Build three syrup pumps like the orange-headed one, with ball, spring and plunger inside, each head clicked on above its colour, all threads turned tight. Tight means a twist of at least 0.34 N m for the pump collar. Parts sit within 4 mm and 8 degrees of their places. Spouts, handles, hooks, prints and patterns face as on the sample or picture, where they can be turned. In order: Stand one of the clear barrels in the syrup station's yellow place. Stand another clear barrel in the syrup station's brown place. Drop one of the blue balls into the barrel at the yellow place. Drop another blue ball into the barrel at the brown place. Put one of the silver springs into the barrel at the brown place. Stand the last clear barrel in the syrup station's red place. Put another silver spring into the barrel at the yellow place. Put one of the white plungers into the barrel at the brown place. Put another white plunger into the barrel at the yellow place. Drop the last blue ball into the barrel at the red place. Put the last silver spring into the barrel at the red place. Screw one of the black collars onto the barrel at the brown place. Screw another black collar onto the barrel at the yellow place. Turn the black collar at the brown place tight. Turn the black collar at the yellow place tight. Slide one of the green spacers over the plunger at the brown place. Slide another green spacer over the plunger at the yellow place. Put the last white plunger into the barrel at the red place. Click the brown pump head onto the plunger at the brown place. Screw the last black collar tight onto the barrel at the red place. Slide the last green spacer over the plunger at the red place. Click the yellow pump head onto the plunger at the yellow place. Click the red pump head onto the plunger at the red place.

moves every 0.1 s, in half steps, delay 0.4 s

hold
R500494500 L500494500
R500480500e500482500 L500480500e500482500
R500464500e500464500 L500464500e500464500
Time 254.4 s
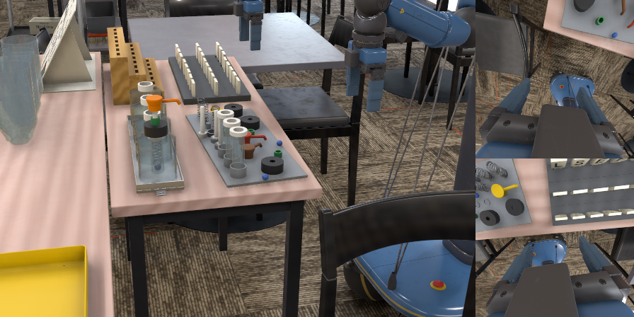C526 R508634718500600500470500595094e583590741 L571634601500600500470500595094e637599638

R500458500e500456500 L500458500e500456500
R502464501e502460501 L502464501e502460501
R502476501e502474501 L502476501e502474501
hold
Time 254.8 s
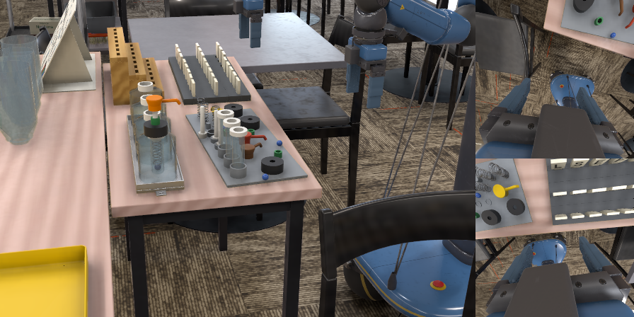C526 R508630718500600500470500595094e583589741 L571630601500600500470500595094e637598638

hold
hold
hold
hold
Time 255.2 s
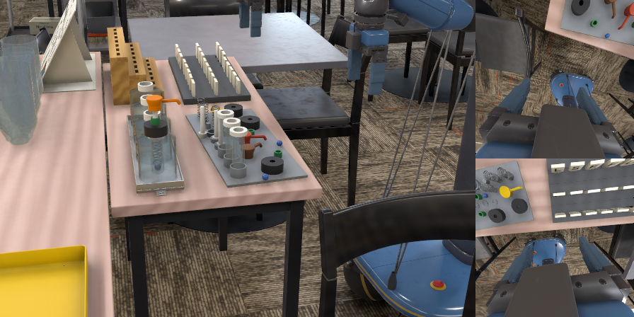C526 R508624718500600500470500595094e583580741 L571624601500600500470500595094e637590638

hold
B502501500
B506501499
B509502499
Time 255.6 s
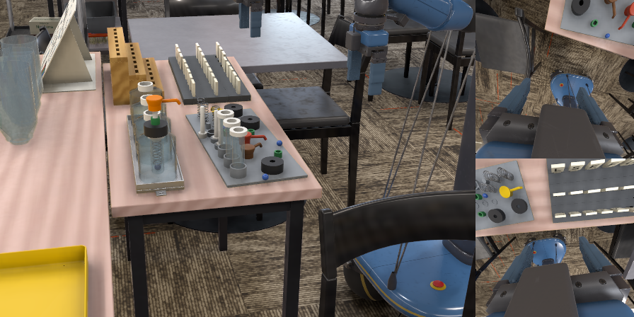C526 R508624718500600500470500595094e583580741 L571624601500600500470500595094e637590638

B512503498
B514504498
B517504498
B520504497
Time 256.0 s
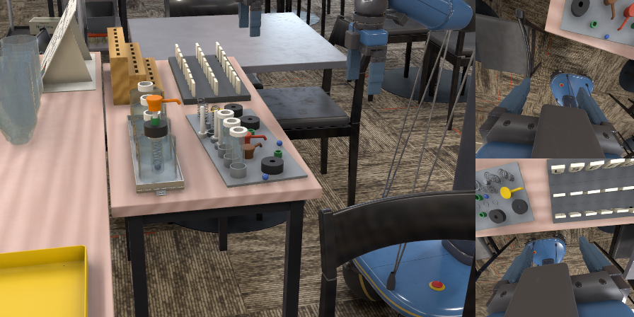C526 R507624718500600500470500596094e582580740 L570624600500600500470500595094e636590638

B522505496
B524506497
B526506497
B528507496
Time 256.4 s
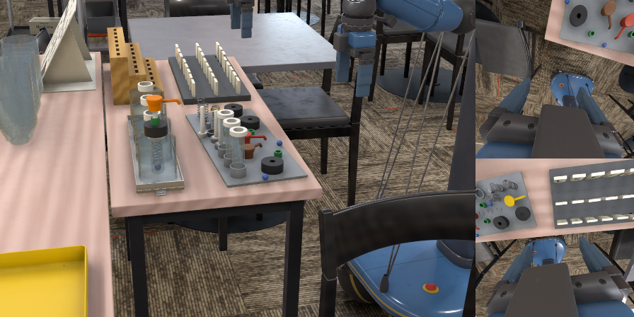C526 R501624715500600500471500596094e577580737 L563624597500600500471500596094e630590635

B530507495
B531507495
B532508496
B533508496
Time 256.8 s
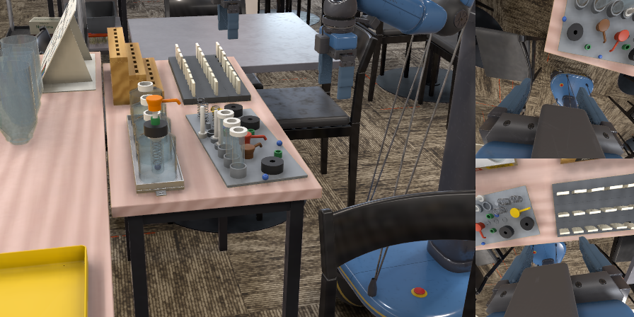C526 R491624711500600500472500596094e568580733 L552624593500600500472500596094e620590629

B534508495
B535508495
B535508495
B535508495
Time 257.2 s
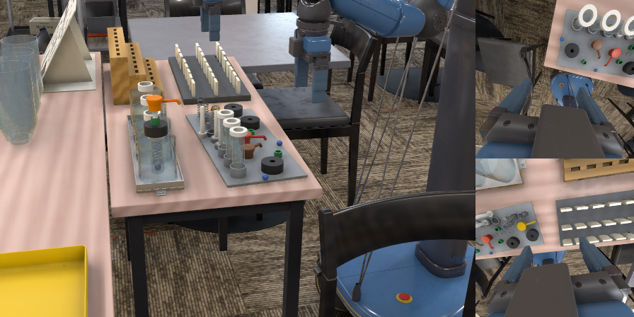C526 R478624706500600500473500596094e556580727 L537624587500600500473500596094e607590623

B535508495
B534508495
B533508495
B532508495
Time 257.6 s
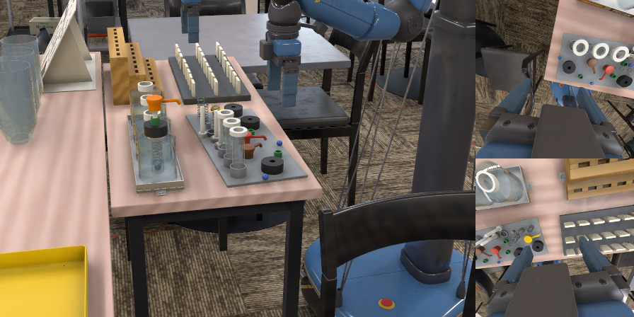C526 R464624701500600500475500597094e542580721 L522624581500600500475500597094e591590616

B531507496
B529507496
B527507496
B526506496
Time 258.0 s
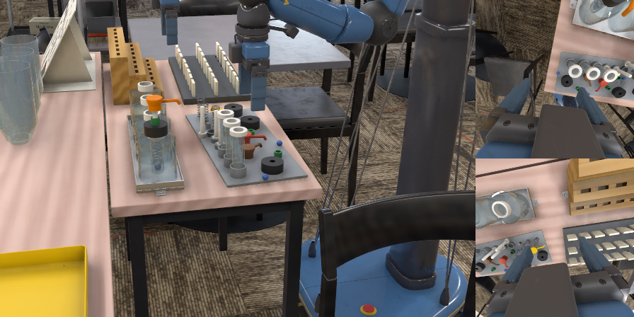C526 R451624696500600500476500597094e529580714 L506624575500600500476500597094e576590609

B524505497
B521505497
B518505497
B516504498
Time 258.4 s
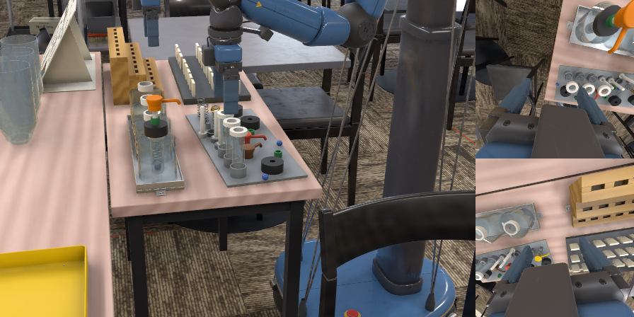C526 R439624692500600500478500597094e517580709 L493624570500600500477500597094e563590603

B514503499
B511502499
B508502498
B504501499
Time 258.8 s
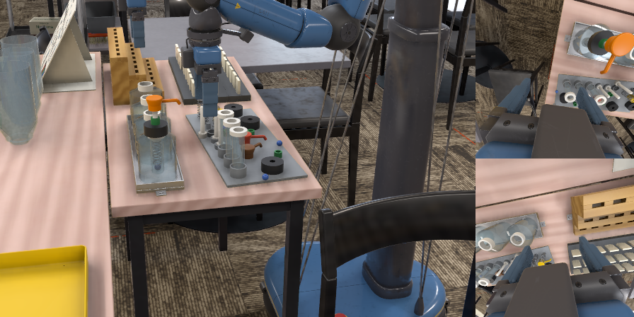C526 R431624689500600500479500598094e509580706 L484624567500600500478500598094e554590599

hold
hold
hold
hold
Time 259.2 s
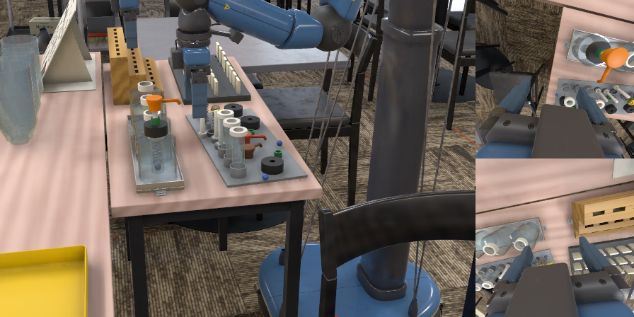C526 R427624688500600500479500598094e504580704 L479624565500600500479500598094e549590597

hold
hold
R506502493500496500464
R516502483500494500500
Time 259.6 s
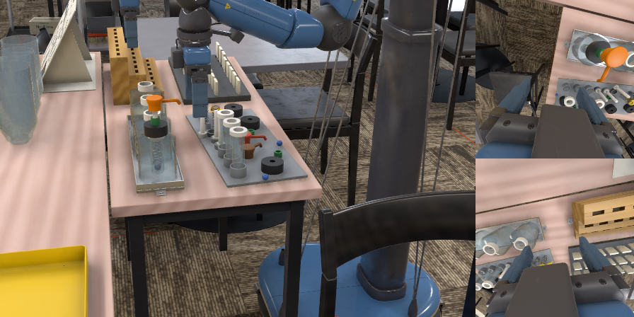C526 R427624688500600500479500598094e504580704 L480624566500600500479500598094e549590597

R526504475500490500500
R534508467500486500500
R544512451500480500500
R556516437500474500500
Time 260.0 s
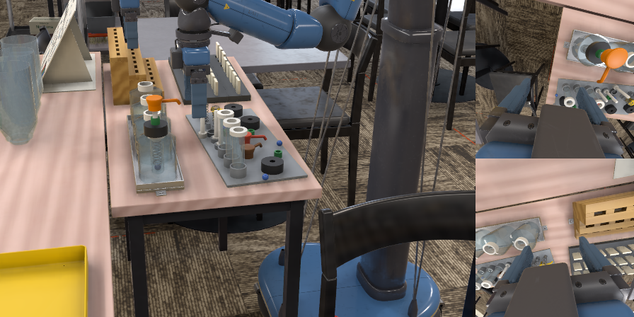C526 R428624687500600500477500597093e505581704 L479624565500600500479500598094e549590597

R564518429500470500500
R569518426500468500500
R569518424500468500500
R569518426498470500500
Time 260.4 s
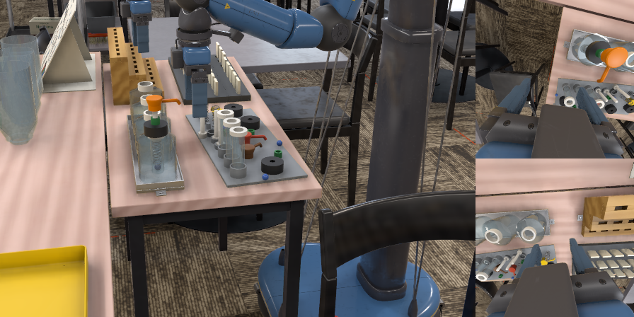C526 R437626677500600500465500594058e510583701 L479624565500600500479500598094e549590597

R569518426498470500500
R569518426500468498500
R569518424500468498500
R569518424498468500500
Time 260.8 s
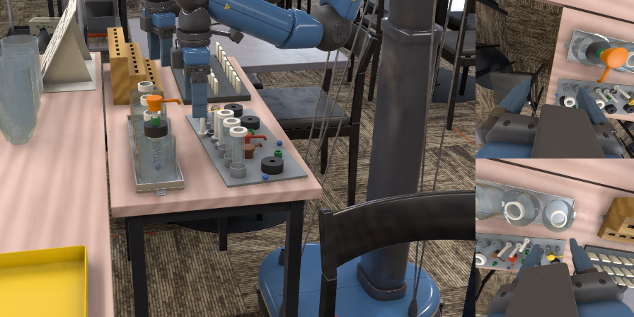C526 R452631661499600501443499582058e520587698 L479624565500600500479500598094e549590597

R569518426498468500500
R569518426500470500500
R569518426500470500500
R566516427498470500500
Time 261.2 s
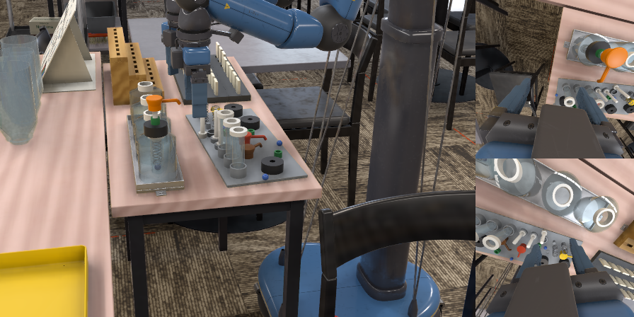C526 R467635644500600501425500566058e527589694 L479624565500600500479500598094e549590597

R559514434499472498500
R550512446499478498500
R535508463498484500500
R522506476500490500500
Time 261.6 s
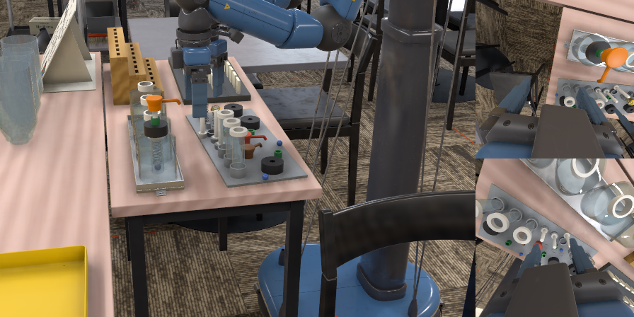C526 R483639627499600501411499546058e532589690 L479624565500600500479500598094e549590597

R511502490500496500500
R502500499
hold
hold
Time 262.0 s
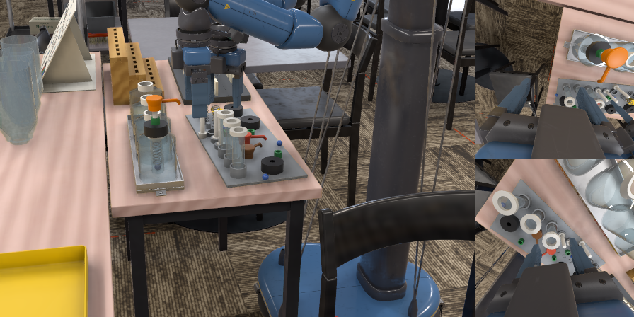C526 R492642616500600500405500532058e534588685 L479624565500600500479500598094e549590597

R500508500
R500516500
R500520500
R502522500
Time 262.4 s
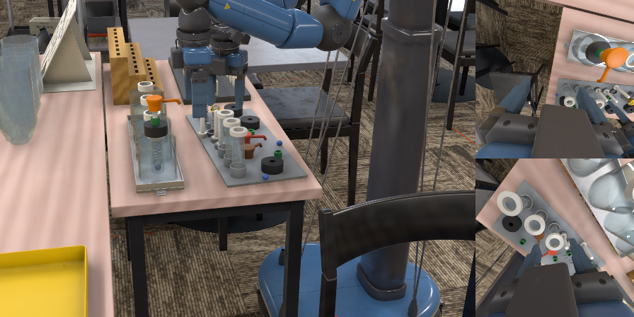C526 R493642616500600500405500531058e534587684 L479624565500600500479500598094e549590597

R502518500
R500512500
R500506500
hold
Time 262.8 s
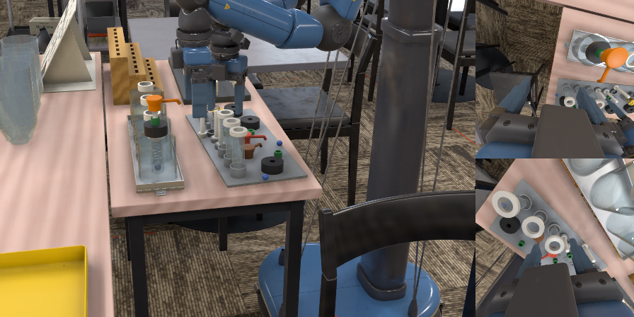C526 R493646616500600500405500531058e534587684 L479624565500600500479500598094e549590597

R500500500
hold
R500500500500498500478 L500500500500500500464
hold
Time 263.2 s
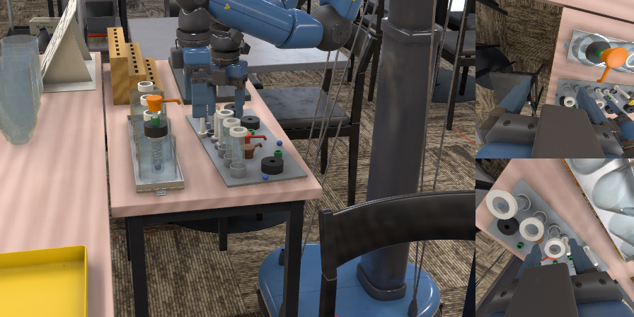C526 R493648615500600500405500531058e534588684 L479624565500600500479500598094e549590597

hold
hold
hold
hold
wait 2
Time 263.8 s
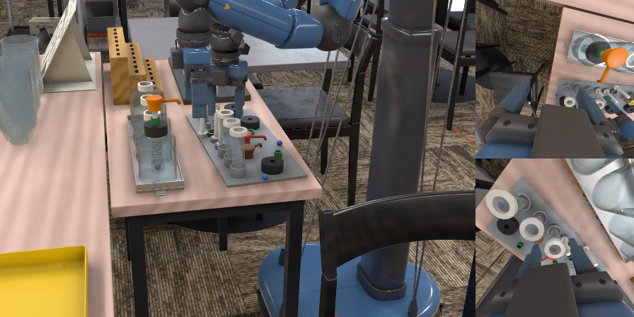C526 R493648615500600500405500530058e534587684 L479624565500600500479500598094e549590597

hold
R500496500 L503502505500504500500
R500490500 L506504512500508500500
R500476502 L508506518499510504500
R500462502 L511510523497516505500
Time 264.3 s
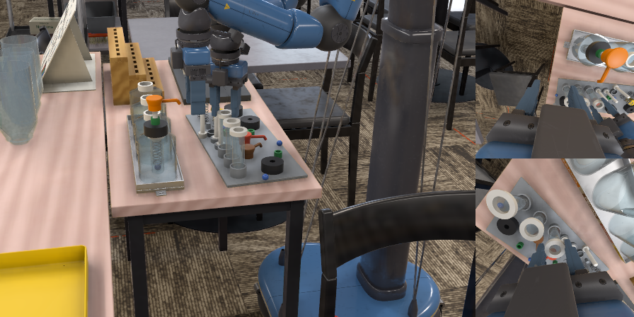C526 R493648615500600500405500530039e534587684 L479624565500600500479500598058e549590597

R499440504500502500500 L517516533500522502500
R497420505 L521518542501528496500
R488412509498506501500 L524522549501532496500
R477414517495508503500 L525524551500534498500
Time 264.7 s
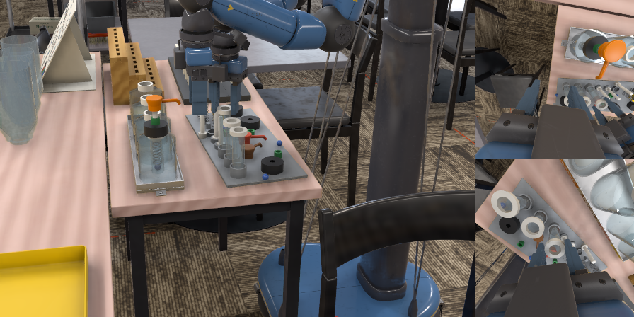C526 R493644616500600500405500530039e534588684 L481625568498600499485500599058e551591598

R465432527495512503500 L523524551500534498500
R455452535495516503500 L523524551500534500500
R440468548495522503500 L523524551500534500500
R426480561495528503500 L525524551500534500500
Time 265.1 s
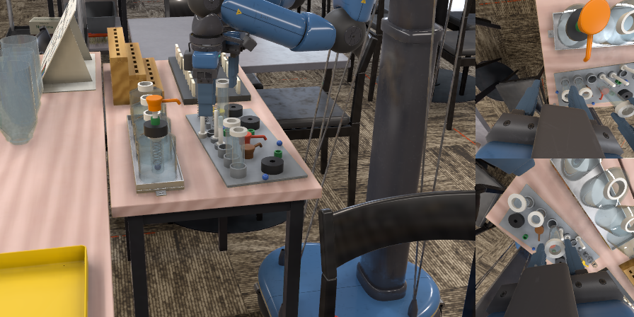C526 R491627617499600498406500533039e533587684 L485630578500600500508500600058e557592602

R421490568497530503500 L523524551502534500500
R418494569500530502500 L524522549502534500500
R418496571502530500500 L521520544500530500500
R418496571502530499500 L518518535500524500500
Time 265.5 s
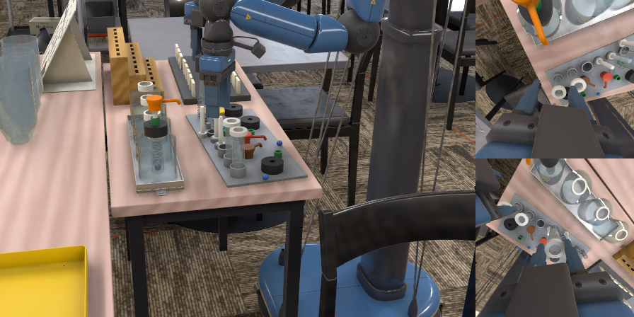C526 R479617626496600495412499547039e530587686 L491635589500600499534501594058e565594606

R418496569503530497500 L513512524500516500500
R421498568503530497500 L507506516500510500500
R430500562503528497500 L502502509
R441500552503524495500
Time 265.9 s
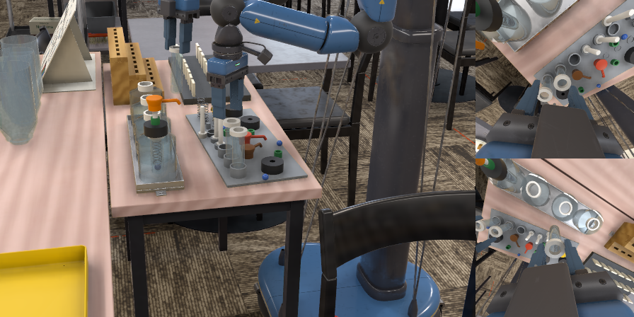C526 R461616642494600495425499566039e524587691 L495640599500600499556500583058e573594608

R458500538503516495500
R476500523503510497500
R489498510
hold
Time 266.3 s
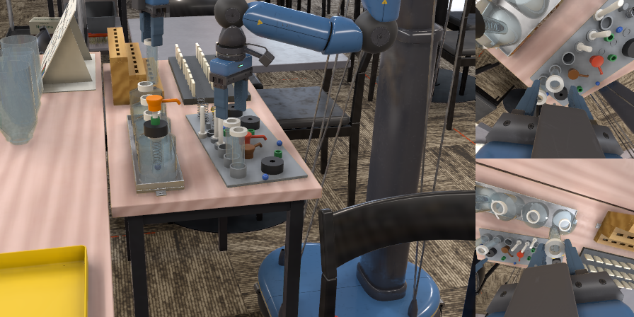C526 R444616657498600498441500581039e514583693 L497642602500600499561501579058e576594608

hold
hold
R500506502 L500508498502502499500
R500512502 L502516499
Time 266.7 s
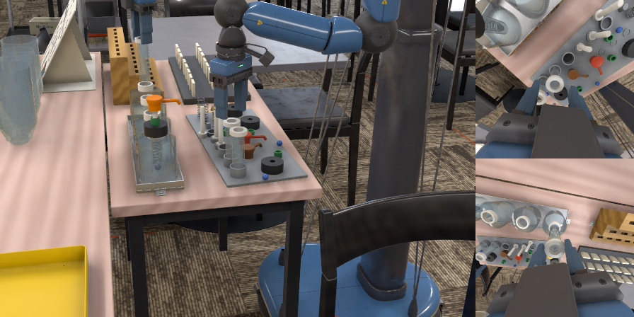C526 R439616661500600500447500585039e508581694 L497642602500600499561501579058e576594608

R502514500 L502522499
R502512500 L502522500
R502510500 L502518500
R500508500 L502514500
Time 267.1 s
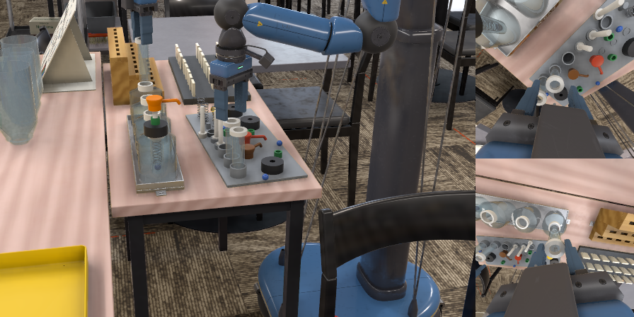C526 R439617661500600500447500585039e509581694 L497643602500600500562499579058e576594608

R500506500
L500502500
hold
hold
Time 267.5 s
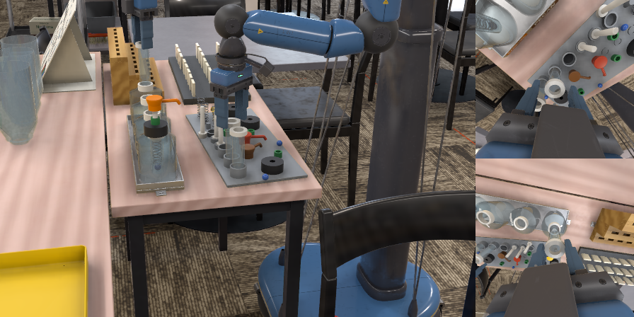C526 R439619661500600500447500584039e509582694 L497647602501600501562499579058e576594608

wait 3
R502498500 L502498500
hold
hold
R500498500
hold
R500504500
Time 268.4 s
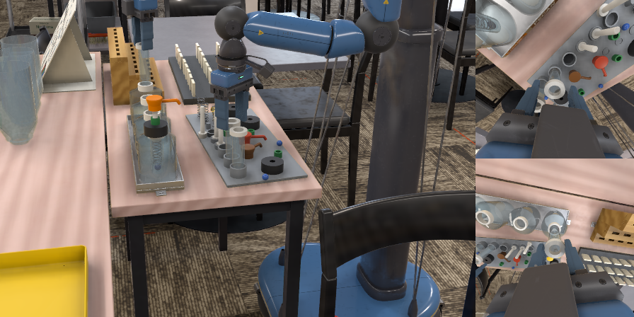C526 R439620661500600500447500584039e510582694 L497648602501600501562499579058e577594608

R500514500
R502526500
R500536500
R500548498
R500564498
R502568500
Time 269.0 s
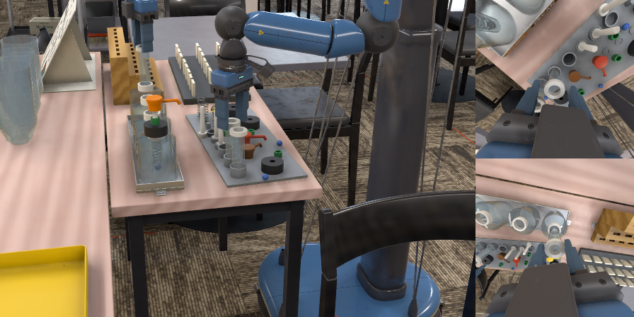C526 R439622661500600500447500584039e510582694 L497648602501600501562499579058e577594608

R502560500
R500546500
R500528500
R500514500
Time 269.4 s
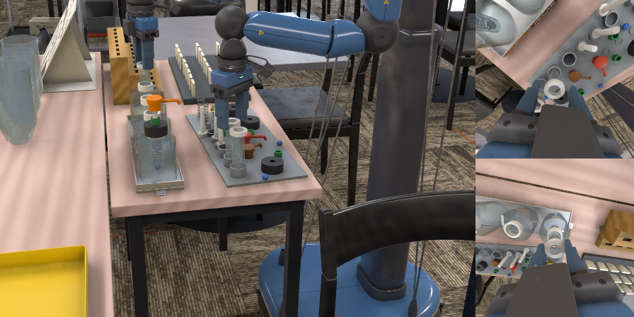C526 R439634661500600500447500584039e511583695 L497648602500600501562499579058e577594608

hold
hold
hold
R500498500500500500512 L500500500500500500478
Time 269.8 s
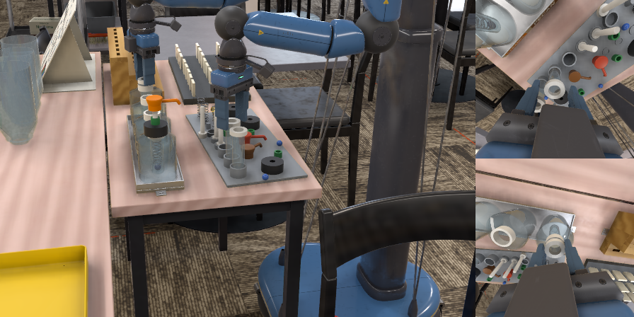C526 R439643661500600500446500584039e512583695 L497648602501600501562499579058e577594608

hold
hold
hold
hold
hold
